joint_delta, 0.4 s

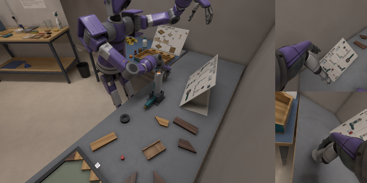R joints 66 -9 -94 84 -152 59 -137, 310 270 873, -1 1 -100, 52 85 0, 18, tips 15 29 124, 24 62 125, 6 63 125, -10 40 60. L joints 106 58 -42 99 74 -109 30, 464 321 1334, 0 0 -100, -100 0 0, 96, tips 15 12 123, 21 -106 124, 4 -106 125, -13 -107 122. Torso joints 508. Base. Camera 789 -593 1546, -52 53 -67, 74 68 -3

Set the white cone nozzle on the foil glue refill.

R589498541620530672647485t501513496i499495499m500494498r500501497 L497500499500499502500500 T501
